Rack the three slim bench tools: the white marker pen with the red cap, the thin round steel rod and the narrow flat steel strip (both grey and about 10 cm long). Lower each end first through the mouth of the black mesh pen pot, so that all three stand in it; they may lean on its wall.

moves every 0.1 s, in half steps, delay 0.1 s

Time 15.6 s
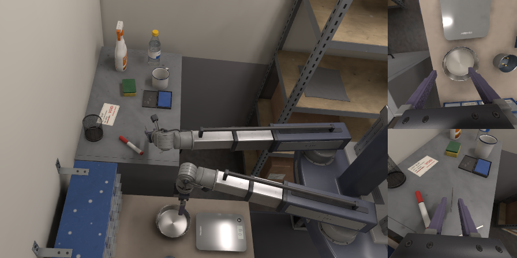C552 R493814486474568568593500536028e535770447 L531834410500600500501500400080e556770405

R500530500e501540494 L501538502e500540500
R502514499
L502502499
hold
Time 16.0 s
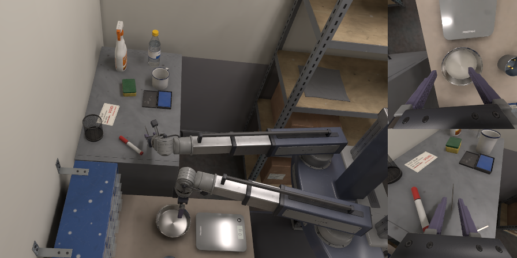C552 R493817486473567569593500536028e535775446 L531838410500600500501500400080e556775405

hold
hold
R501504502496500498487
R501512502492500496500
R500518503486500495500
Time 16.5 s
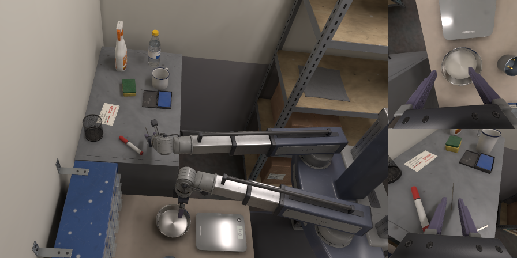C552 R493819486474570566593500536025e534775448 L531838410500600500501500400080e556775405

R500524503484500495500
R500524503482502493500
R500522503484502495500
R501518502486500495500
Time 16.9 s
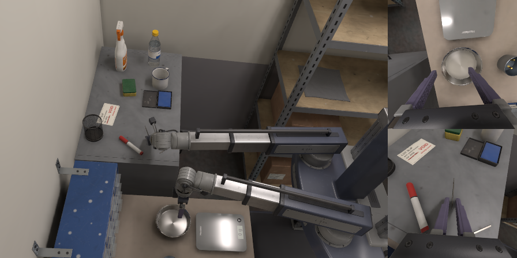C552 R493824487478578559594500535015e532775452 L531838410500600500501500400080e556775405

R501514502489500495500
hold
hold
hold
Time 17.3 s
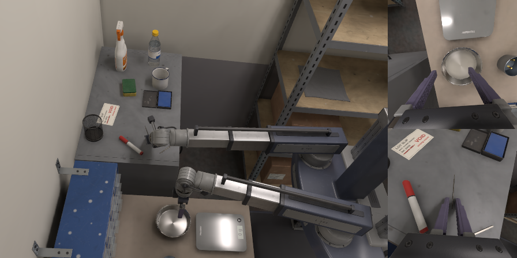C552 R493826487479581555594500535015e531775455 L531837410500600500501500400080e556775405

R503500500500500500485
hold
hold
hold
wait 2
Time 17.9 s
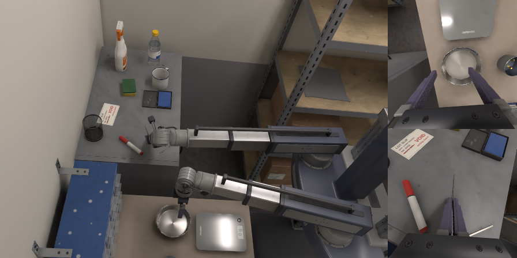C552 R493826487479581555594500535002e531775455 L531837410500600500501500400080e556775405

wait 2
R500498503 L500496500
R500488503e498488501 L500488500e500488500
R500474503e498476501 L500474500e500476500
R502460499500500500500e500464500 L500458500e500464500
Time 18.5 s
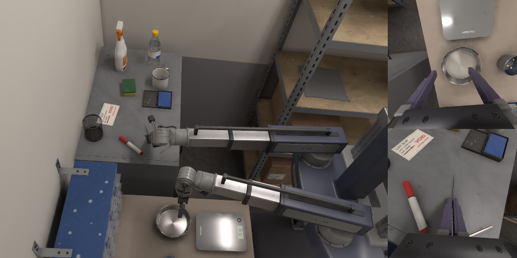C552 R493823487479581555594500535002e531772455 L531835410500600500501500400080e556772405

R502448499e500456497 L503448500e500456500
R502440499e502454493 L503440500e500454500
R502440499e502454493 L502440499e500454500
R502442499e502456496 L500440500e500456500
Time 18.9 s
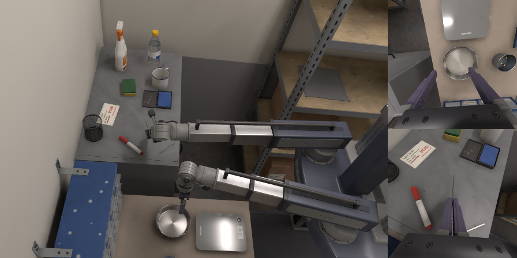C552 R493813487479580556594500535003e531762454 L531825410500600500501500400080e556762405

R500444500e502456499 L500438500e500456500
R501446502e500456500 L501440502e500456500
R501444502e500456500 L502438499e500456500
R502444499e502456499 L502438499e500456500
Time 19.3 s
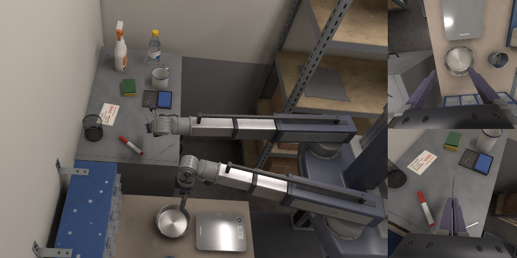C552 R493803487479580556594500535003e531752454 L531815410500600500501500400080e556752405

R502446499e500456500 L502440499e500456500
R502446499e500456500 L500440500e500456500
R501448502e500456500 L501442502e500456500
R501448502e498456501 L503444500e500456500
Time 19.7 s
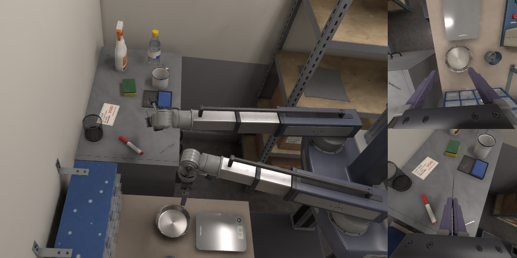C552 R493792487479580556594500535003e531743454 L531804410500600500501500400080e556743405

R502454499e498456504 L502450499e500456500
R502468499e498464504 L500462500e500464500
R500482500e498482504 L500480500e500482500
hold
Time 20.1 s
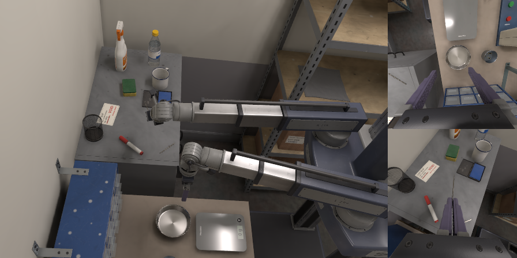C552 R493786487479581555594500535002e531735455 L531798410500600500501500400080e556735405

R502500499
hold
hold
R480496493496508515500
R455494483490518530500
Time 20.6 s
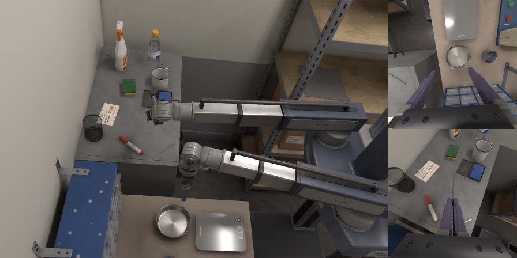C552 R492786487479581554594501535002e530735455 L531798410500600500501500400080e556735405

R432494475481528546500
R417490471471534556500
R410490472464536559500
R413488476458534555500
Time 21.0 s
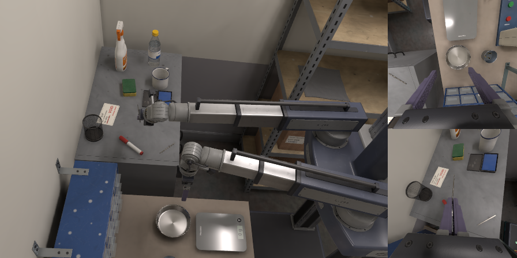C552 R474785481460579546590543506002e525735454 L531798410500600500501500400080e556735405

R419490480453534551500
R421488483447534546500
R425488488442532542500
R428488496438532538500
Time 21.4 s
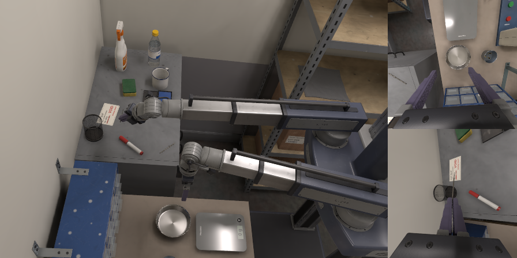C552 R457783478442576529567565464002e518735460 L531798410500600500501500400080e556735405

R432488502435530530500
R431488508433528524500
R431488514429528517500
R434488518429526512500
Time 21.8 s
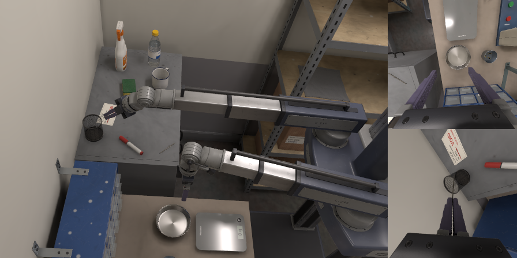C552 R443781479433573510546551427002e509735474 L531798410500600500501500400080e556735405

R438488520435524506500
R444488518440520499500
R458490513453514497500
R471492511469510498500
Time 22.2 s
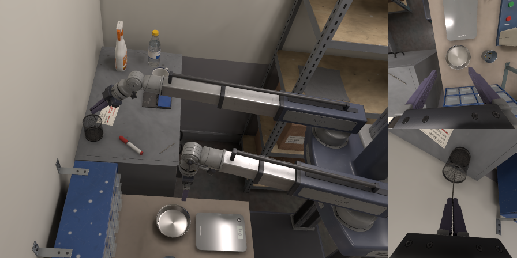C552 R430780484430571487530512405002e498735489 L531798410500600500501500400080e556735405

R485494506482506499500
R495496504490504500500
R500496500
hold
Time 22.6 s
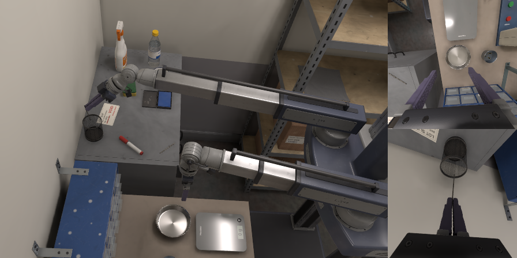C552 R427779485430569482526500403003e496735493 L531798410500600500501500400080e556735405

hold
L502500499
R502506499e500510500 L502506499e500510500
R502520499e498522501 L502520499e500522500
R502536499e498536501 L502536499e500536500
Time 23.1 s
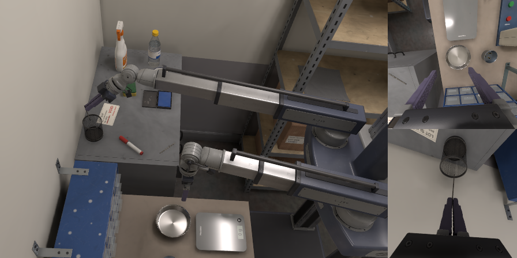C552 R427780485430569482526500403003e496737493 L531799410500600500501500400080e556737405

R502548499e496544501 L502548499e500544500
R502558499e492546499 L503558500e500546500
R503554500e493546500 L503556500e500546500
R503548500500500503500e496544501 L502554499e500544500
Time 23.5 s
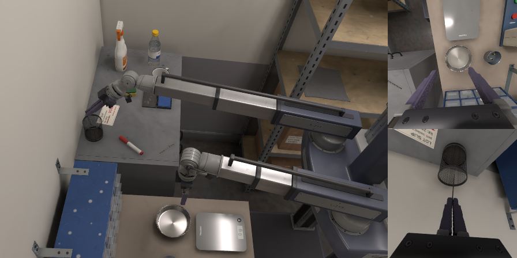C552 R427792485432571482526500403003e495747492 L531810410500600500501500400080e556747405

R503548500e498544501 L502554499e500544500
R502550499e496544501 L502556499e500544500
R502548499e497544500 L500554500e500544500
R502540499e503544500 L500548500e500544500
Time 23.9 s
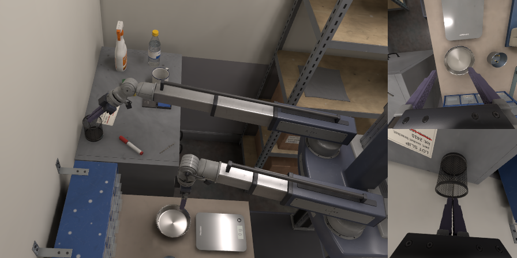C552 R427801485432571482526500403002e495757492 L531819410500600500501500400080e556757405

R502524499e505534504 L503532500e500534500
hold
hold
L502496499
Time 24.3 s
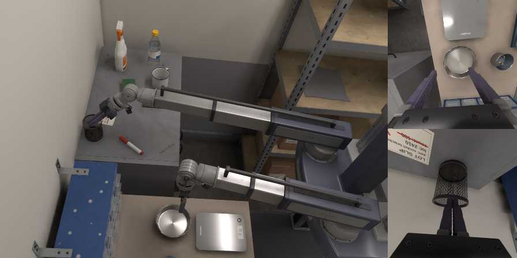C552 R427805485430569482526500403003e496762493 L531824410500600500501500400080e556762405

hold
hold
R502498499500500500511
hold
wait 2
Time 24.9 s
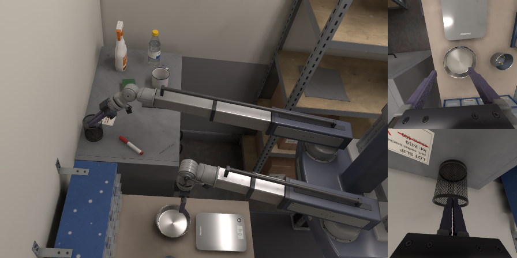C552 R427806485431570482526500403006e496762493 L531824410500600500501500400080e556762405

hold
hold
R506488501496500505500
R517466503490502517500
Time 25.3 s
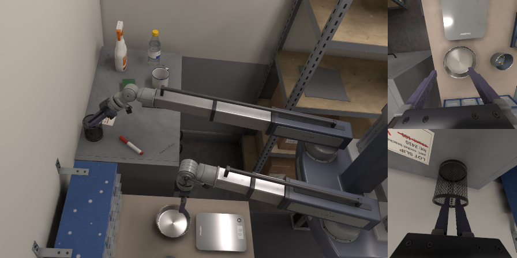C552 R427805485430569482526500403014e496762493 L531824410500600500501500400080e556762405

R537454503478510521500
R562464497459522508500
R580480494442532492500
R585492495437534482500
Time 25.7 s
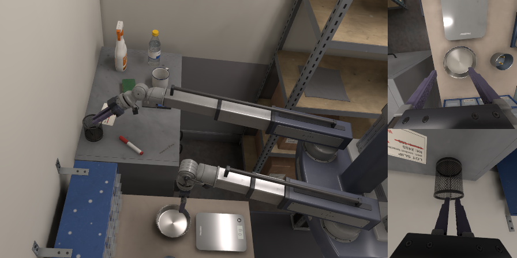C552 R437799485423559476515480403014e512762496 L531824410500600500501500400080e556762405

R585498495438534476500
R584500493440534475500
R584500493438534473515
R582500494440534472500
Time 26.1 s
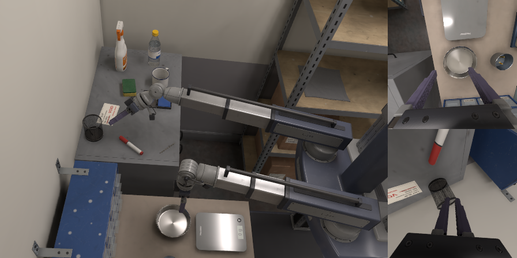C552 R457799483426559468481435427014e528762498 L531824410500600500501500400080e556762405

R580500494442534471500
R581500495443534470500
R581500495444534467500
R581500495444534467500
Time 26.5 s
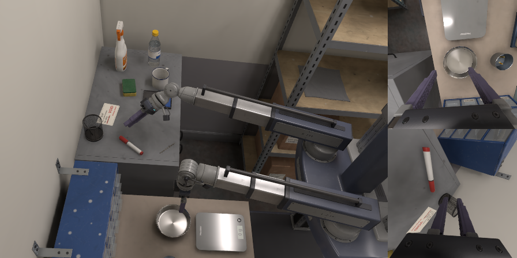C552 R472799482429559462454420462029e542762500 L531824410500600500501500400080e556762405

R579500497444534464500
R580500498446536463500
R580500498447536462500
R580500498449536461500
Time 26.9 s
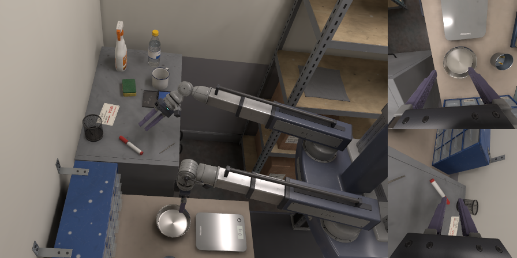C552 R489799481434560455430430510029e557762502 L531824410500600500501500400080e556762405

R577500501449534461500
R579500499449536458500
R577502501452536458500
R570500501457532462500
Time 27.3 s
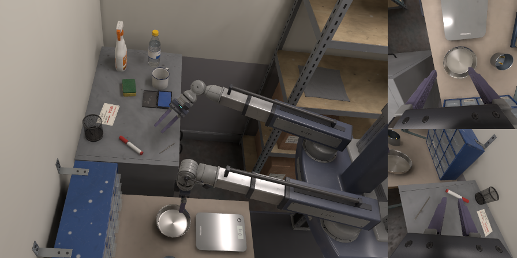C552 R506800481439561449422464551029e570762505 L531824410500600500501500400080e556762405

R560500501465526466500
R544500500473520473500
R529500499481514481500
R516500501490508490500
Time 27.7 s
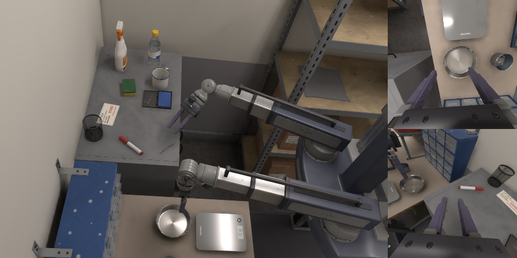C552 R518800481443561445429498571029e577762506 L531824410500600500501500400080e556762405

R507500500
hold
R502498499500500500500
hold
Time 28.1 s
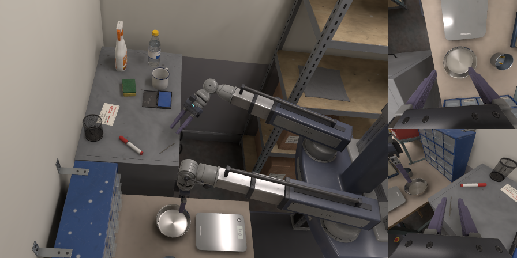C552 R519800481443561445430500572029e577762506 L531824410500600500501500400080e556762405

hold
R500502500 L500502500
R500512500e500514500 L500514500e500514500
R502528499e500532500 L500530500e500532500
R502544499e499542498 L502544499e500542500
R500554500e496546498 L502554499e500546500
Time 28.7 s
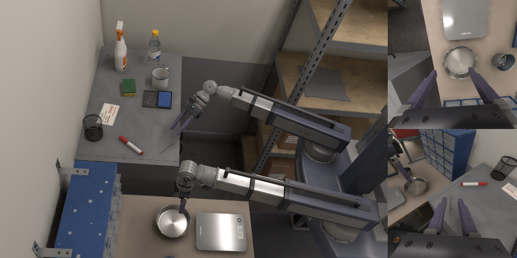C552 R519805482443561445430500572029e577767506 L531829410500600500501500400080e556767405

R500554500e496544498 L502556499e500544500
R502550499e499544498 L500554500e500544500
R502538499e501544502 L500544500e500544500
R502520499e502530503 L500528500e500530500
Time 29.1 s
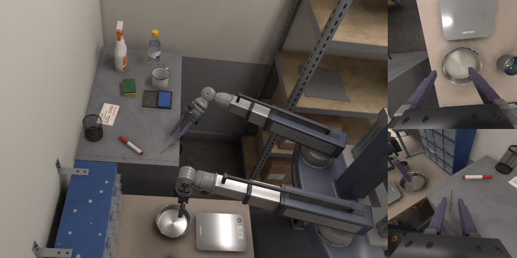C552 R519815481444562445430500572029e577777506 L531839410500600500501500400080e556777405

R500506500
hold
hold
hold
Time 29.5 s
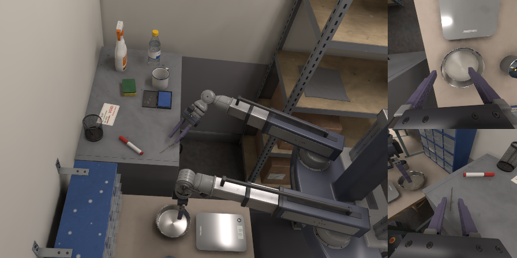C552 R519817482443561445430500572029e577779506 L531841410500600500501500400080e556779405

R502504499503500498494
R502510499505500494500
R500518497509500491500
R500522497510500490500
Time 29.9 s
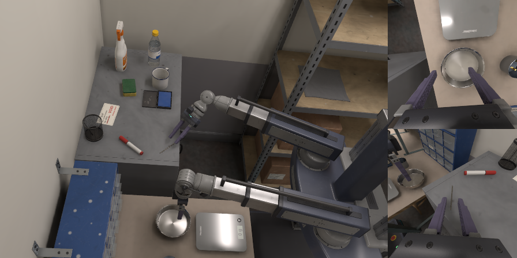C552 R519820481446565447430500572022e576779505 L531841410500600500501500400080e556779405

R500524497512500489500
R500522497512500489500
R500518497510500490500
R502514496507500492500
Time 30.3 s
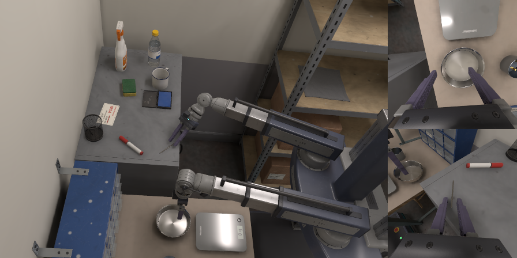C552 R519825481451573452430500572023e573779502 L531841410500600500501500400080e556779405

hold
R502500499502500499500
hold
R500500500500500500478
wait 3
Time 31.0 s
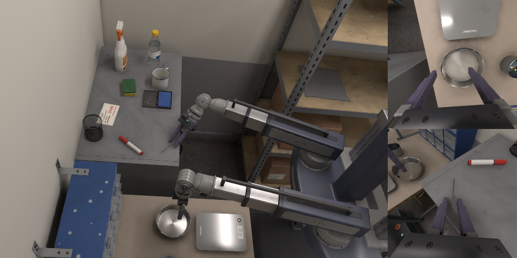C552 R519825481452574453430500572023e572779502 L531841410500600500501500400080e556779405

hold
hold
hold
hold
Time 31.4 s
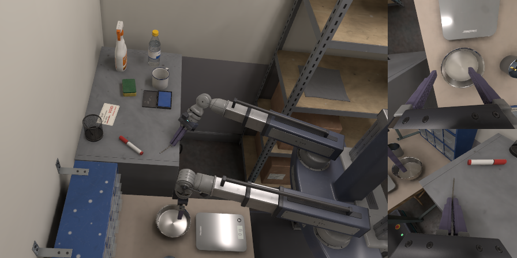C552 R519825481452574453430500572003e572779502 L531841410500600500501500400080e556779405

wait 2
R502496499 L500496497
R502488499e500490497 L500488497e500490500
R500476500e499478498 L500476500e500478500
R500464500e499466498 L500464500e500466500
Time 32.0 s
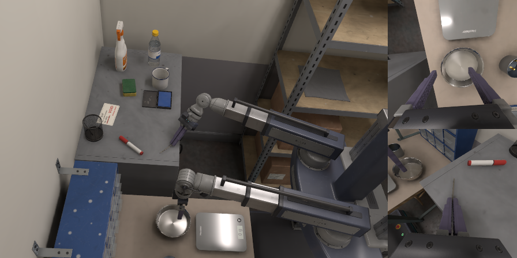C552 R519823481452574453430500572003e572776502 L531839410500600500501500400080e556776405

R500454500e503460500 L502452499e500460500
R502444499e504456502 L502444499e500456500
R502440499e507454502 L502440499e500454500
R500444500e504456502 L500440500e500456500
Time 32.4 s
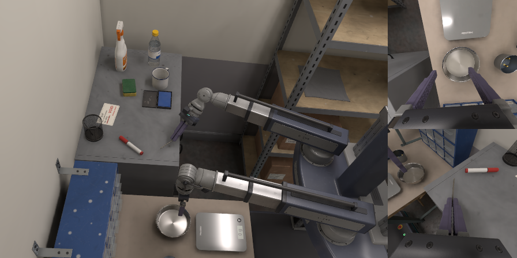C552 R519813481451574453430500572003e573767502 L531830410500600500501500400080e556767405

R499444498e503456500 L500438500e500456500
R500446497e502456499 L500440500e500456500
R502448499e502456499 L502442499e500456500
R502446499e503456500 L502440499e500456500
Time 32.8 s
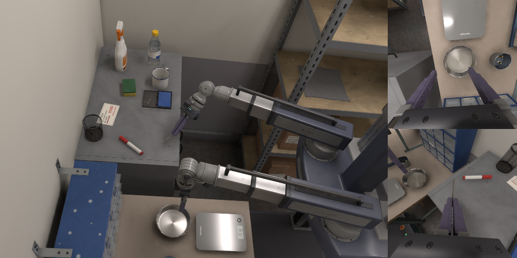C552 R519802481451573453430500572003e573757502 L531818410500600500501500400080e556757405

R500446500e502456499 L502440499e500456500
R500446500e502456499 L500440500e500456500
R502446499e502456499 L500440500e500456500
R502448499e502456499 L500442500e500456500
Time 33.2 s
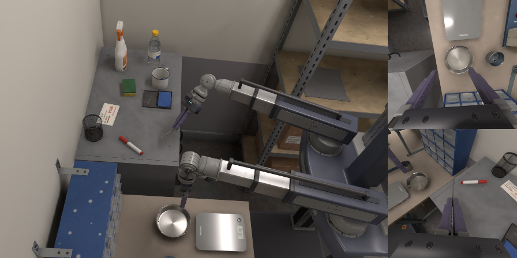C552 R519793481451573452430500572003e573747502 L531810410500600500501500400080e556747405

R500446500e502456499 L502440499e500456500
R500448500e502456499 L502442499e500456500
R502450499e500456497 L502444499e500456500
R502458499e498456494 L500452500e500456500
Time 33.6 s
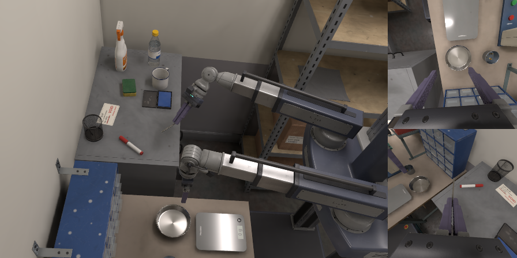C552 R519782481452574453430500572003e573737502 L531798410500600500501500400080e556737405

R502470499e496468495 L500466500e500468500
Re499484498 L502484499e500484500
L502496499e500498500
R500498500
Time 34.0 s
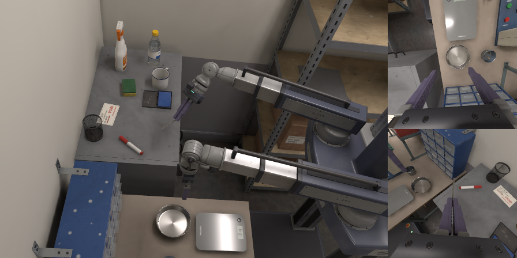C552 R519780481452574453430500572003e572733502 L531796410500600500501500400080e556733405

hold
hold
R479500508511490509500
R451500518523478521500
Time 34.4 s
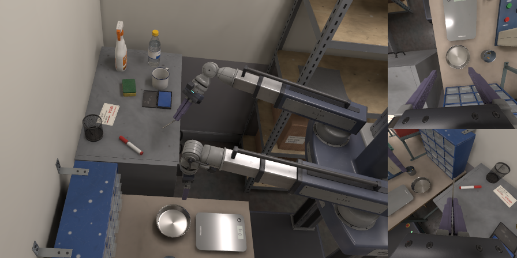C552 R517780482452575454428496570003e571733502 L531795410500600500501500400080e556733405

R424500525535468531500
R408500530544460537500
R398500530552456537500
R396498527553454535500
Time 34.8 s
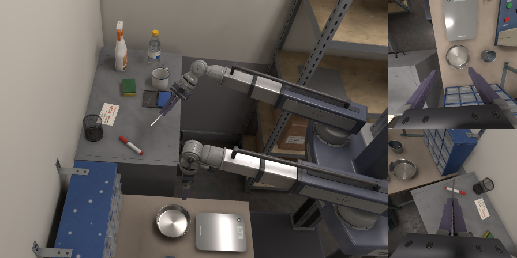C552 R498780488445575463418460540003e556733503 L531795410500600500501500400080e556733405

R399498522554454533500
R401498520556454529500
R401498513557454528500
R400498509559454524500
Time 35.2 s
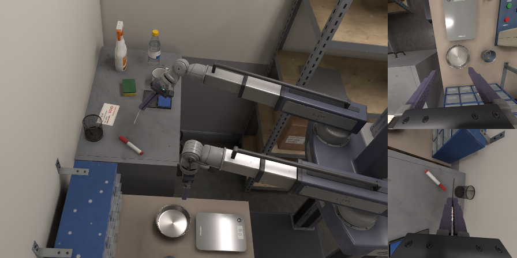C552 R476780493440576475424436490003e538733502 L531795410500600500501500400080e556733405

R402498505561454522500
R404498501561452520500
R408498496561454515500
R407498491561454512500
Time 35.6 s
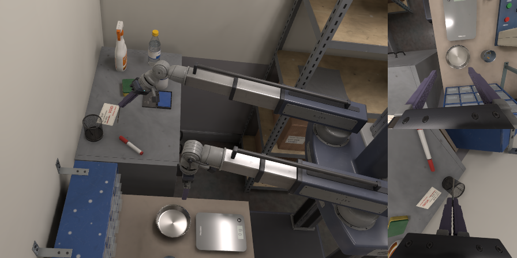C552 R455781493436576487445444438003e520733496 L531795410500600500501500400080e556733405

R406498487563452508500
R409498484561454505500
R418498483557456503500
R429496485550462501500
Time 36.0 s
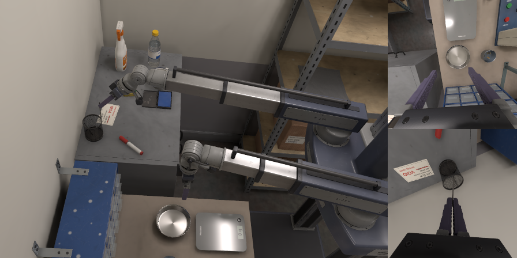C552 R436781491436577499474478406003e501733488 L531795410500600500501500400080e556733405

R448496486540470501500
R466496490527480500500
R482496496514488499500
R493496498507494500500
